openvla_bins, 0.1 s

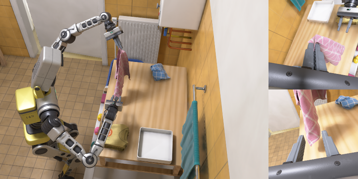R -119 55 1838, 12 -51 85, 99 14 -6, 38. L -88 -270 1730, 44 88 17, -87 36 34, 2. Base. Camera 2484, 4 -62 -78

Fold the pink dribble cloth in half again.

128 128 128 128 128 128 88 128 128 128 128 128 128 1 128 128 128
